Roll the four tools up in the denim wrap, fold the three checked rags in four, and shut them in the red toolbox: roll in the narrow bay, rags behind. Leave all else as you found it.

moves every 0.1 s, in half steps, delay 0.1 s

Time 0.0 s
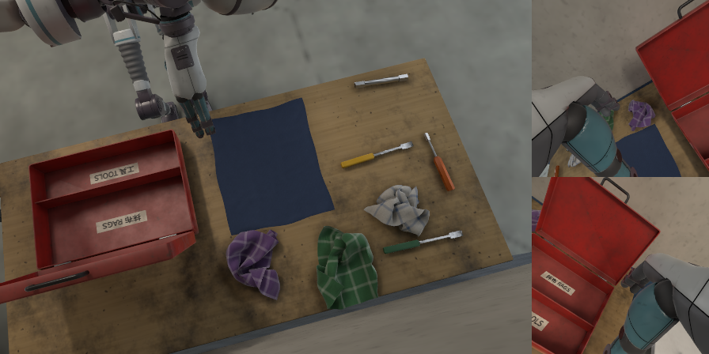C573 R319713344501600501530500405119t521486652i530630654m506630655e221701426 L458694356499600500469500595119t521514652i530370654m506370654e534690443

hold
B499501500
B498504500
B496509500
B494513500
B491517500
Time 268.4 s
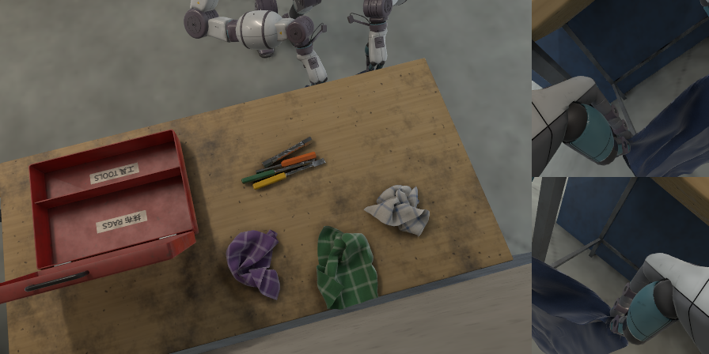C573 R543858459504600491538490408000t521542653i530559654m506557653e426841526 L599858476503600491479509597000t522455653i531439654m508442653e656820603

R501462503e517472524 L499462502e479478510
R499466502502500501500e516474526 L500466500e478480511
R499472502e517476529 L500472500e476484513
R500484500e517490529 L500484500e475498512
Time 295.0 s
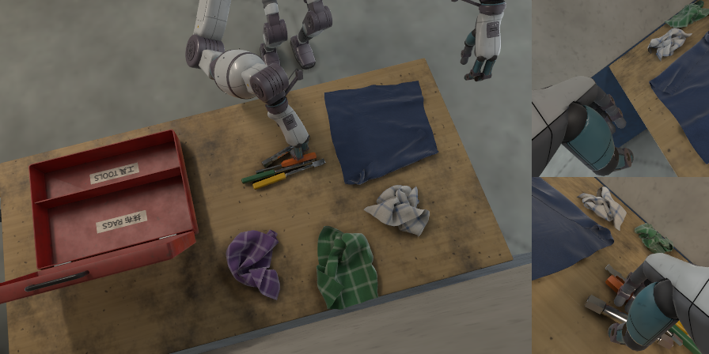C573 R516797373500600499548499412030t521533653i530584655m506583654e438806464 L650771422501600492484508598036t521470653i530414655m506414654e675783542

hold
hold
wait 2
R500500500503500499500
R499500502
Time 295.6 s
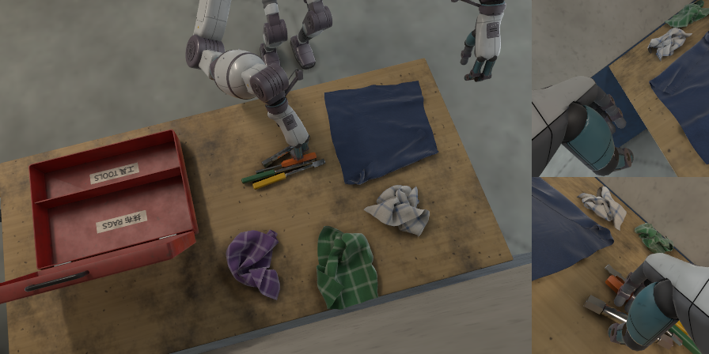C573 R516797373500600500548500412030t521533653i530584655m506583654e438806464 L650772422501600493484508598036t521470653i530414655m506414654e675783542

R497502505
R494502508
R494504508
R494506508
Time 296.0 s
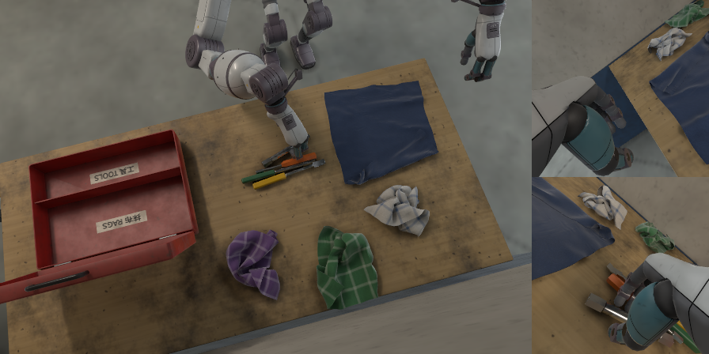C573 R516797374500600501548501412030t521533653i530584655m506583655e437806464 L650772422501600493484508598036t521470653i530414655m506414654e675783542

R496508509
R497510508
R497512505
R498510503
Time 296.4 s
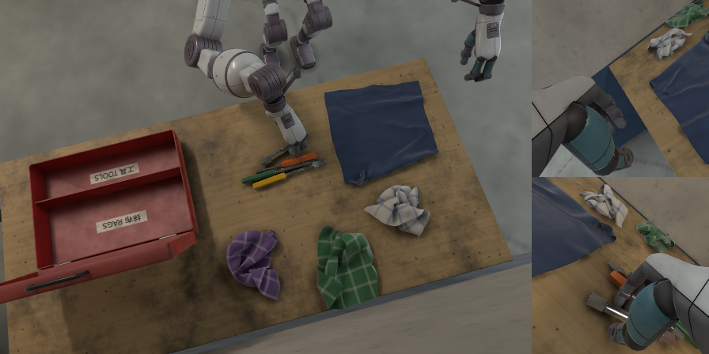C573 R515798375500600501548500412031t521533653i530584655m505584655e436808466 L650772422501600493484508598036t521470653i530414655m506414654e675783542

Ri500499500m501499500
R501500498
Rm500499500
Ri500498499
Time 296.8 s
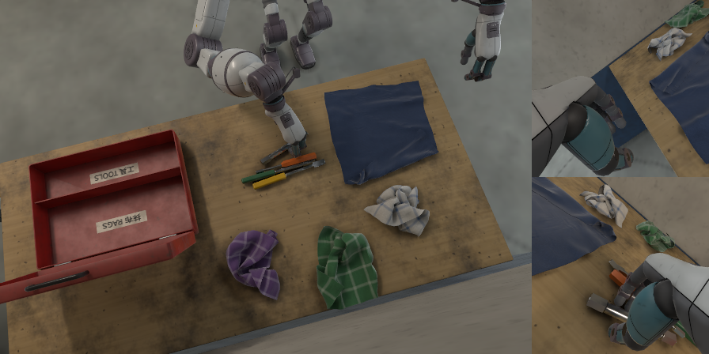C573 R515799376501600500548500412031t521533653i530584655m506583655e436808466 L650772422501600492484508598036t521470653i530414655m506414654e675783542

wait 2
Ri500501500
hold
R500502500
R500504500
hold
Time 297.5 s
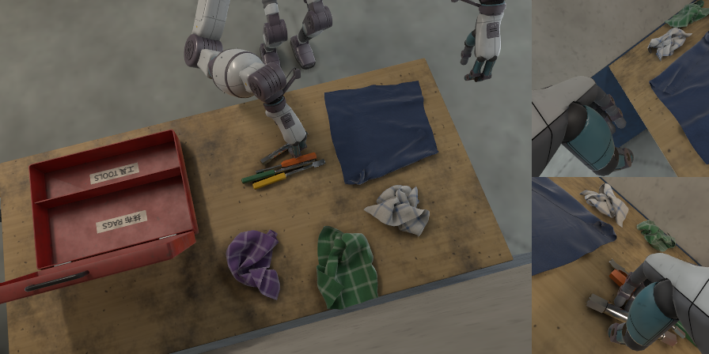C573 R515799376500600501548501412030t521533653i530583654m506583655e436808466 L650772422501600493484508598036t521470653i530414655m506414654e675783542

R500504500m500501500
Ri500500501
hold
Ri500501501
hold
Rt500504500i500497500m500496500
Rt500505500i500494500m500495500
Rt500505500m500495500
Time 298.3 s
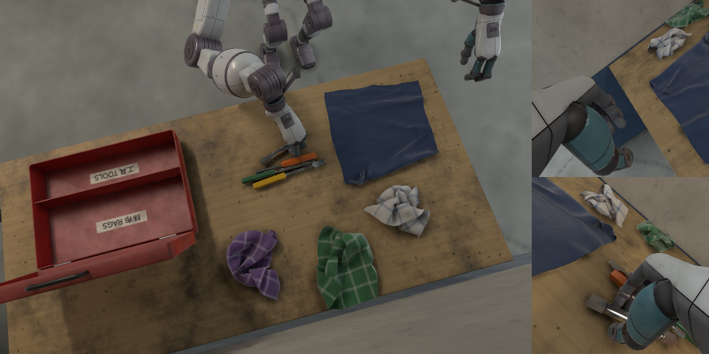C573 R515799376501600500548500412027t521534653i530582655m506582655e436808466 L650772422501600492484508598036t521470653i530414655m506414654e675783542

Rt500505500i500493500m500500499
R497504501t500505500i500493500m500501500
Rt500505500i500493499
Rt500505500i500497499
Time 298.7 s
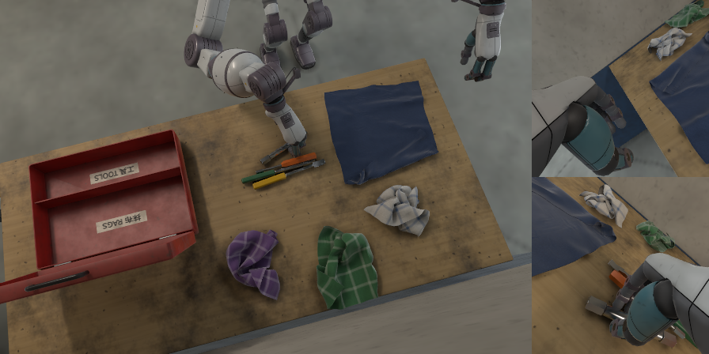C573 R515799376501600500548500412018t521540654i530576656m506580654e436808466 L650772422501600492484508598036t521470653i530414655m506414654e675783542

R500504500t501507498i500493498m500498499
Rt502514495i500488496m500495498
Rt503520492i499483494m500493497
hold
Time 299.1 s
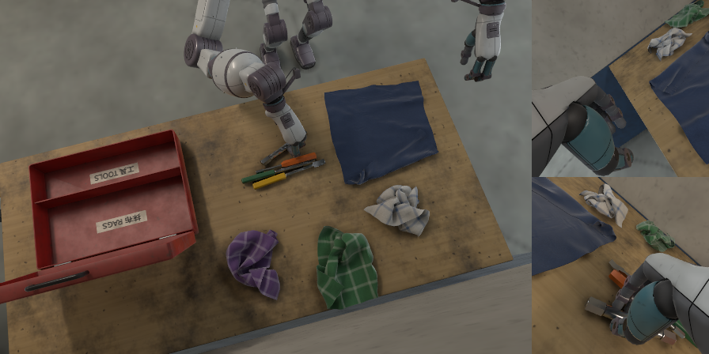C573 R515799375500600501548500412014t521542653i530575655m506579654e436808466 L650772422501600493484508598036t521470653i530414655m506414654e675783542

Rt502520493i499483494
hold
hold
hold
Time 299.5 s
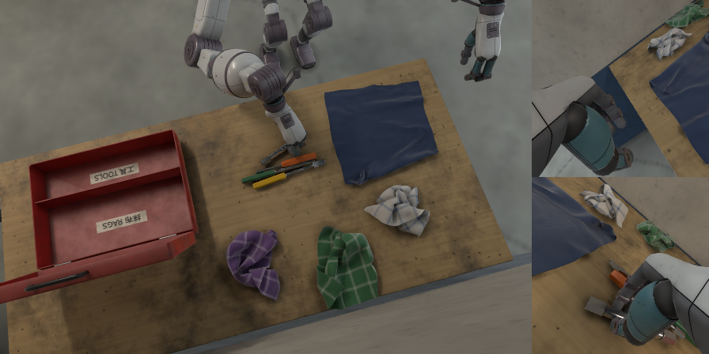C573 R515799375501600501548500412013t521542653i530574655m505578653e436808466 L650772422501600492484508598036t521470653i530414655m506414654e675783542

R500504500
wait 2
R500498500
R500496500
R500486500
R502476501
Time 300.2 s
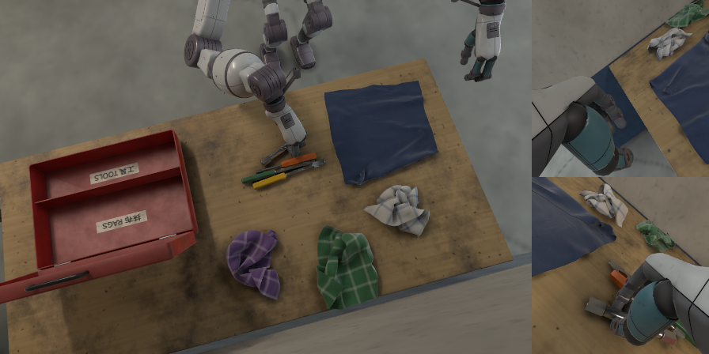C573 R515798375500600501548501412013t521542653i530574655m505578653e436808466 L650772422501600493484508598036t521470653i530414655m506414654e675783542

R508468503
R518470505500502500500
R536474511501504503500
R554480518501508503500
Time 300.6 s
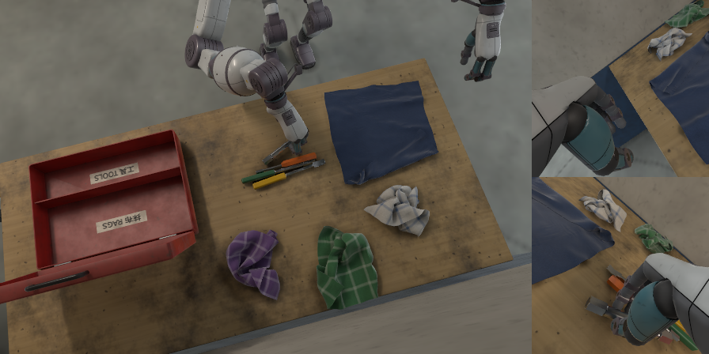C573 R517793376500600501548501412013t520542653i530574655m505578653e438805463 L650772422501600493484508598036t521470653i530414655m506414654e675783542

R569484523499510502500
R578486525498510499500
R582488525500510500500
R581490524499510502500t504520494m501495499
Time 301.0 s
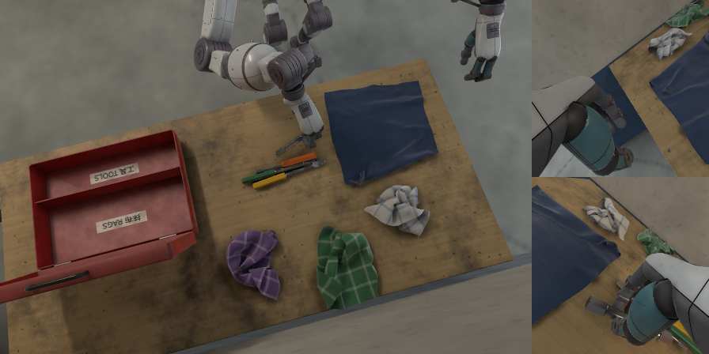C573 R529790380500600501542501409013t520542653i530574655m505578653e447805460 L650772422501600493484507598036t521470653i530414655m506414654e675783542

R579490526499512502500
R581490527499512502500
R581490527500512500500
R582492525500510500500
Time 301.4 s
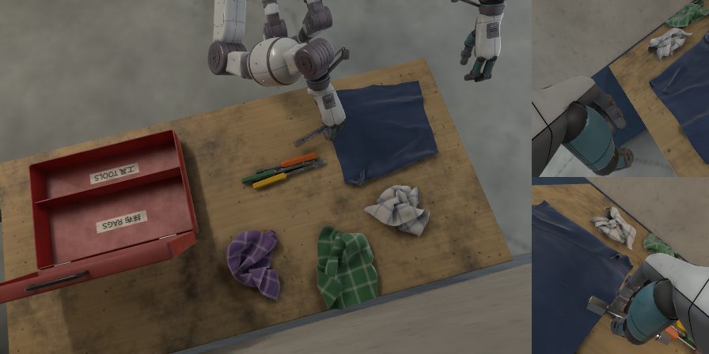C573 R546788386499600501535501406013t521542653i530574655m506578654e461805457 L650772422501600493484507598036t521470653i530414655m506414654e675783542

R581498527499512502500
R579498526499514502500
R581500527499514502500
R581504527500514500500e553482490
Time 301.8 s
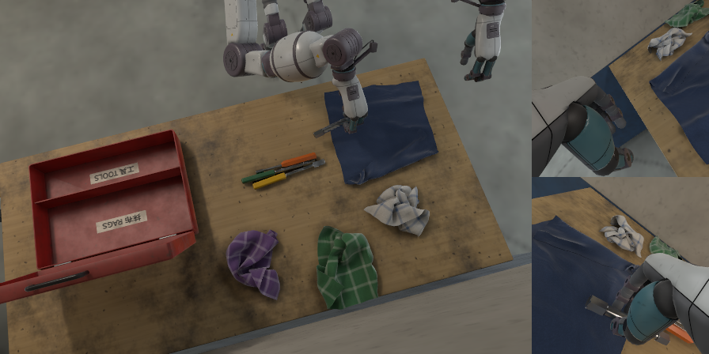C573 R562787391499600501526501404013t521542653i530574655m506578654e475804456 L650772422501600493484507598036t521470653i530414655m506414654e675783542

R581504527498516499500e535464478
R578502525498516499500e526452469
R578504525500514500500e529448469
R576506523500514500500e529446472
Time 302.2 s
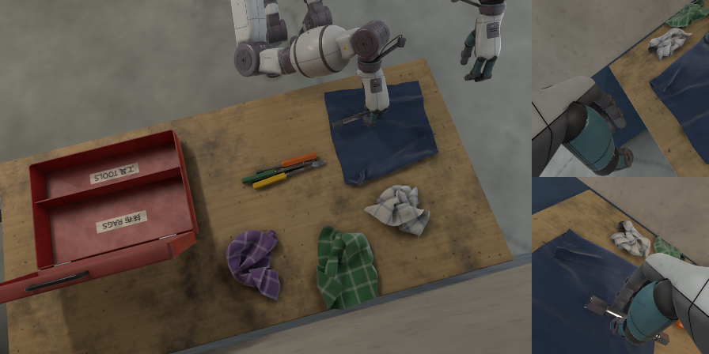C573 R579788396499600500516501401013t521543653i530574655m506578654e484798452 L650772422501600493484507598036t521470653i530414655m506414654e675783542

R567512519498512499500e528454478
R555518519498508499500e521464483
R541524514500504500500e512472486
R530522509e502474487
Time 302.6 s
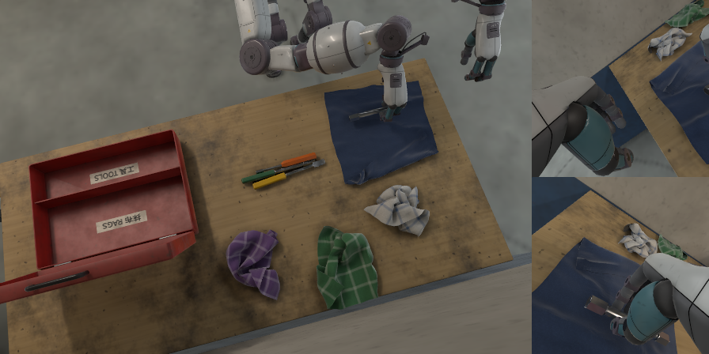C573 R593791401499600500507500400013t521543653i530574655m506578654e490789447 L650772422501600493484507598036t521470653i530414655m506414654e675783542

R518518505t505520493e495478489
R509510504e491484492
Re493492495
hold
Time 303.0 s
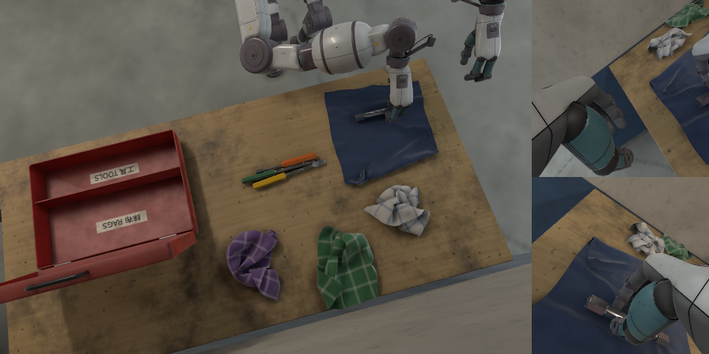C573 R597795402499600500507500400013t521543653i530574655m506577654e489784445 L650772422501600493484508598036t521470653i530414655m506414654e675783542

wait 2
R500500500
R500502500e493494495
R501506498e488488492
R499508497499498497500e486488493
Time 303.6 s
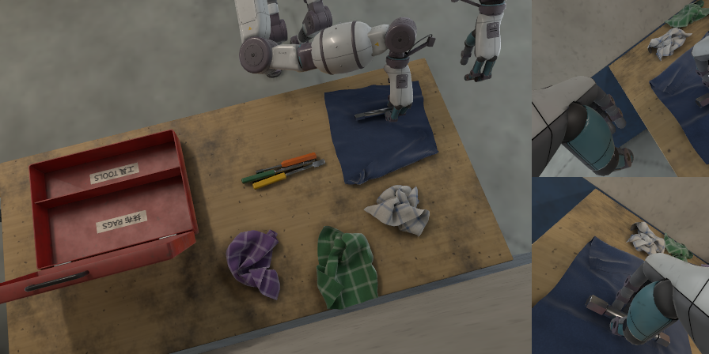C573 R597795403499600501507501400013t522543653i530574655m506577654e489784444 L650772422501600493484508598036t521470653i530414655m506414654e675783542

R499510497499496497500e485492494
R500510500e486494495
R501510498501496498500e491498499
R501508498t502520493i499483494m500495498e493502500
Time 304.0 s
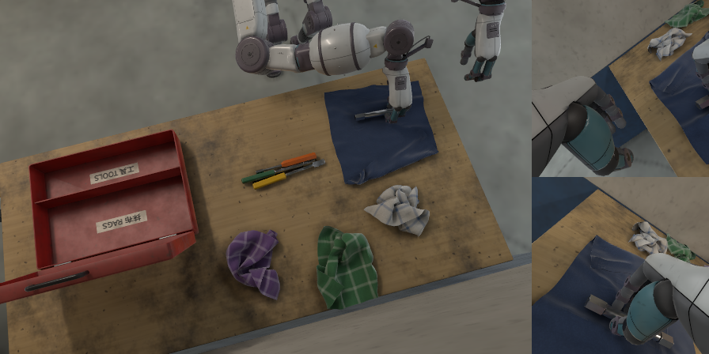C573 R597797402500600500509500400012t522543653i530574655m506577654e486782443 L650772422501600493484508598036t521470653i530414655m506414654e675783542

hold
hold
R500500500
hold
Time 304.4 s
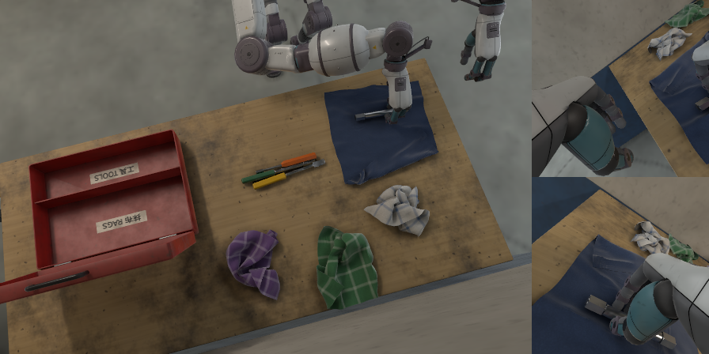C573 R598798402500600501510501400012t522542653i530574655m506576653e486782443 L650772422501600493484508598036t521470653i530414655m506414654e675783542

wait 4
Rt502518494i500485495m500497499
Rt501507497i500495497m500502500
Rt500493500i500507499m500507501
Rt499488500i500512499m500510501
Rt499487501i500512500
Ri500507501
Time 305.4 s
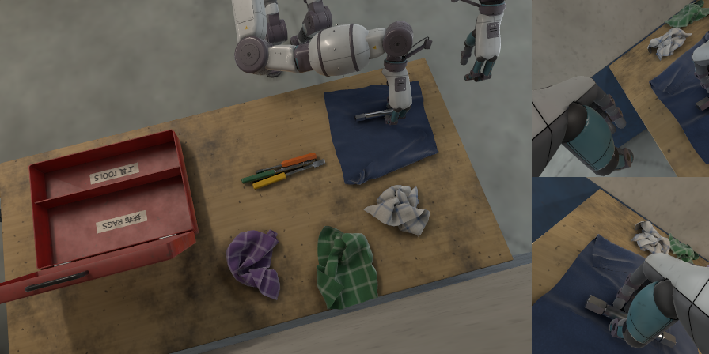C573 R598798402500600501510501400023t522537653i530580654m506582654e486782443 L650772422501600493484508598036t521470653i530414655m506414654e675783542

Rt500497500
hold
Ri500499500
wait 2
R500496500
R500490500
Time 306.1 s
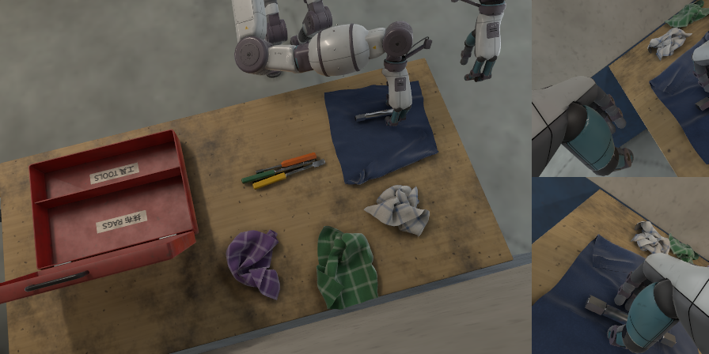C573 R598798402500600501510501400036t521530653i530586655m506587654e486782443 L650772422501600493484508598036t521470653i530414655m506414654e675783542

R500478500
R498468499
R493460495
R482462490499498502500
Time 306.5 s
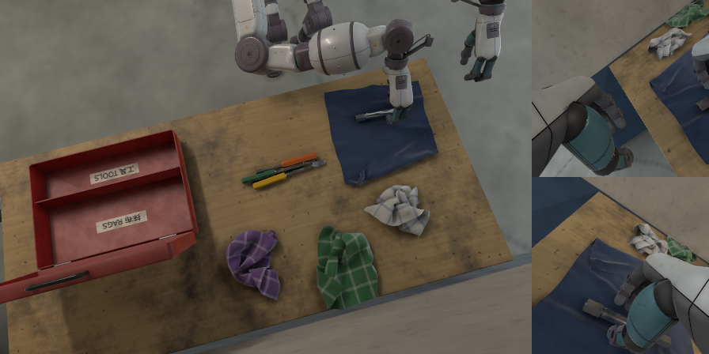C573 R597793402501600501510501400036t521530653i530586655m506587654e486779442 L650772422501600493484508598036t521470653i530414655m506414654e675783542

R464470478
R445478467500496500500
R430482457500494500500e432488492
R421486453500494500500e424488494
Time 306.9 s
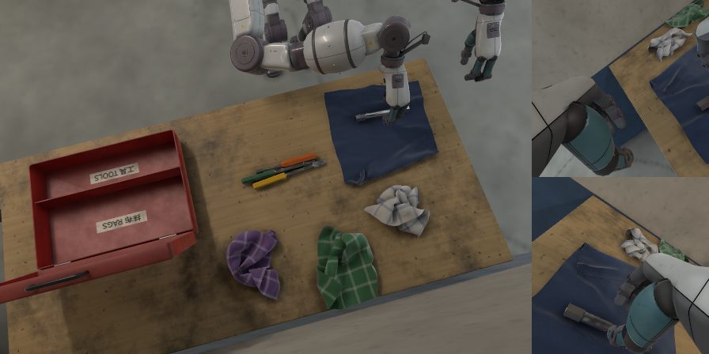C573 R591788398500600500511500401036t521530653i530586655m506587654e481777441 L650772422501600492484508598036t521470653i530414655m506414654e675783542

R418488450500494500500e422490497
R418492450500492500500e424494501
R417490448500492500500e426492502
R417492448500494500500e429492504
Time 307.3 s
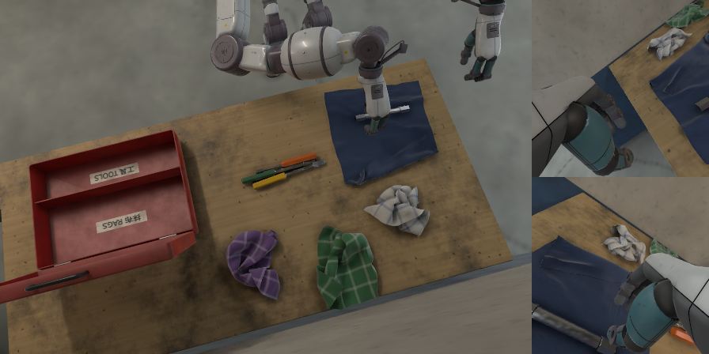C573 R575785388500600500516500401036t521530653i530586655m506587654e466775440 L650772422501600492484508598036t521470653i530414655m506414654e675783542

R417490448500494500500e431492506
R418492450500494500500e434490508
R418494450500494500500
R418496450500494500500
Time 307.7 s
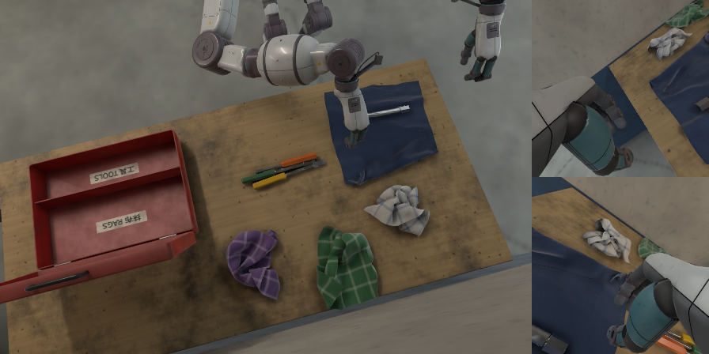C573 R558784377500600500521500402036t521530653i530586655m506587654e452773441 L650772422501600492484508598036t521470653i530414655m506414654e675783542

R416502449500492500500
R417504448500494500500
R417506448500494500500e444490515
R418506450500494500500e447488514
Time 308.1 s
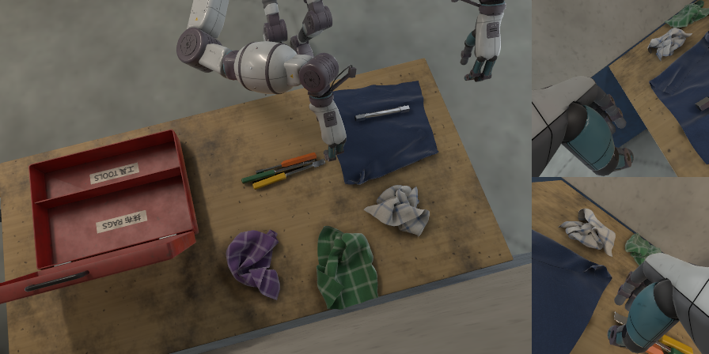C573 R541784367499600500526500403036t521530653i530586655m506587654e440772444 L650772422501600492484508598036t521470653i530414655m506414654e675783542

R418506450498494499500e448490515
R418508450498494499500
R418508450500494500500
R419510452500494500500
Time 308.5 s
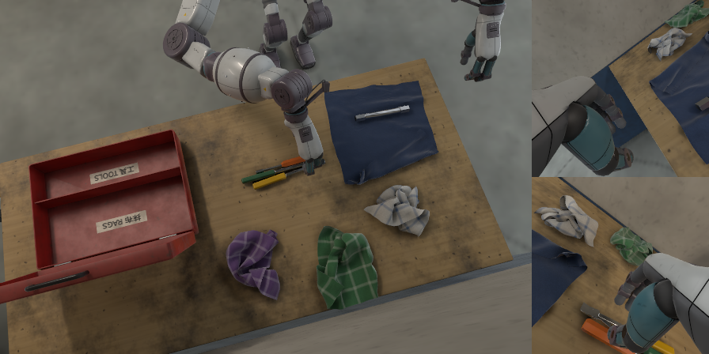C573 R524785356500600499530499405036t521530653i530586655m506587654e429770447 L650772422501600492484508598036t521470653i530414655m506414654e675783542

R430516457500494500500
R442520465500496500500
R460526477
R475526487
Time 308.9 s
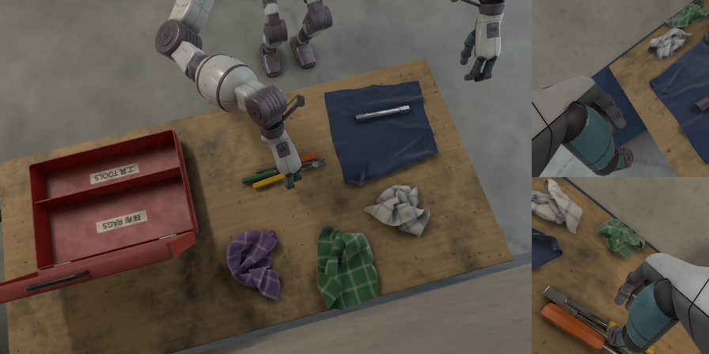C573 R509788346500600500534500406036t521530653i530586655m506587654e423770450 L650772422501600492484508598036t521470653i530414655m506414654e675783542

R486522495
R492514497
R496508499
R500504500500498500500
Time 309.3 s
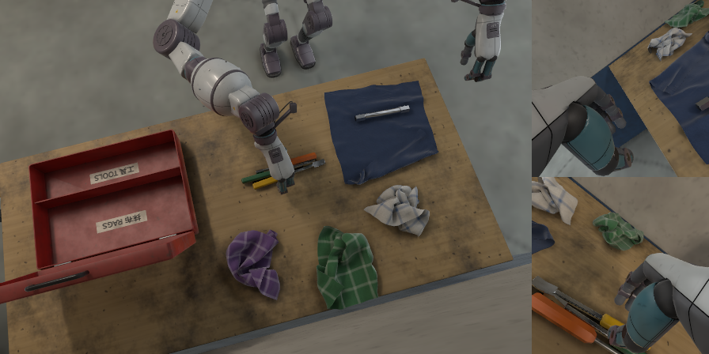C573 R506792345500600500534500406036t521530653i530586655m506587654e422771450 L650772422501600492484508598036t521470653i530414655m506414654e675783542

R500500500
hold
hold
R500502500
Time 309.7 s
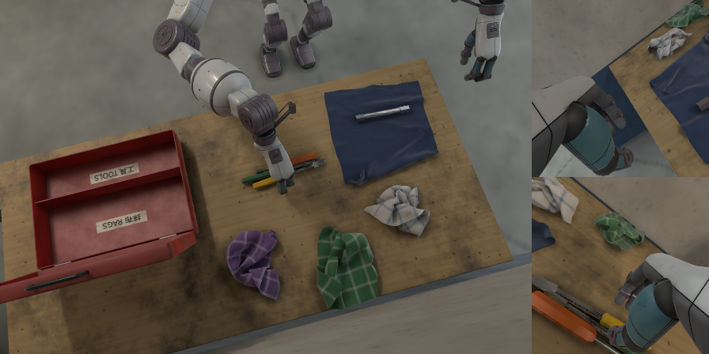C573 R506792345500600500535500406036t521530653i530586655m506587654e422772451 L650772422501600493484508598036t521470653i530414655m506414654e675783542

R500506500
R500510500
R501512498e496500502
R502514494e500498500
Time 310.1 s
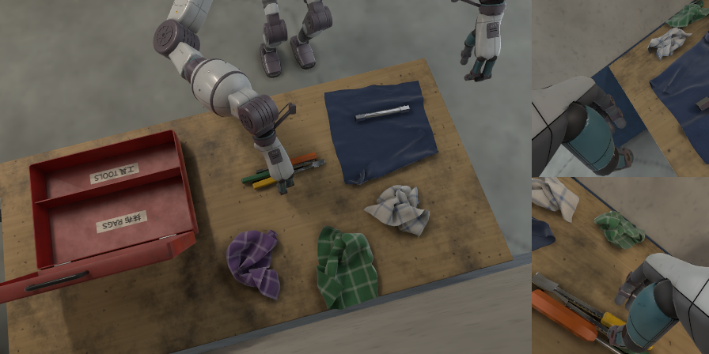C573 R506794345500600500535500406036t521530653i530586655m506587654e422772451 L650772422501600493484508598036t521470653i530414655m506414654e675783542

R502512489
R505508486
R507504483
R508508481t501502500
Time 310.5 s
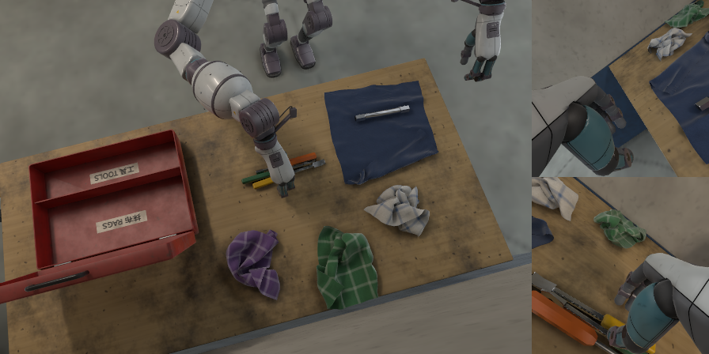C573 R507795343500600500535500406038t521528653i530586655m506587654e424772450 L650771422501600492484508598036t521470653i530414655m506414654e675783542

R508512481
R507516483
R506520485t501504500
R504522488498502499500t501506500
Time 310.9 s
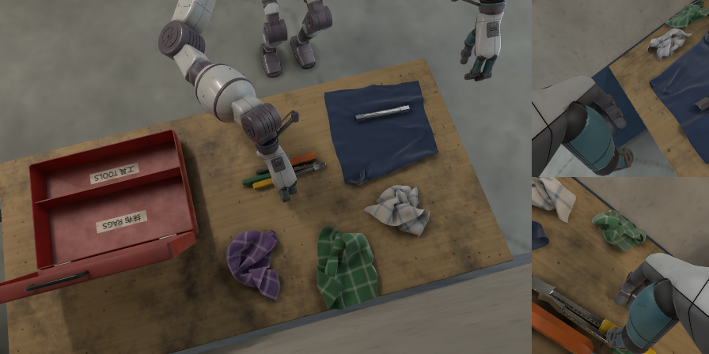C573 R508795340500600501535501406040t521526653i530586655m506587654e426771448 L650771423501600492484508598036t521470653i530414655m506414654e675783542

R501524491
Rt501507499
Rt501506499
Rt501506499
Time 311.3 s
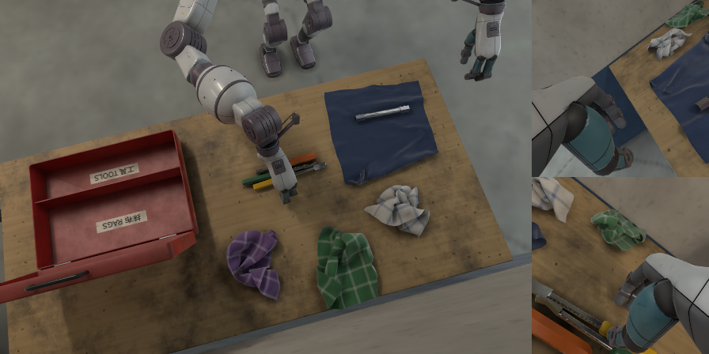C573 R508796339500600501534501406038t521528653i530586655m506587654e428771448 L650771423501600492484508598036t521470653i530414655m506414654e675783542

Rt501507499
R502516497
R502508497
R503500495t502507500
R503500492
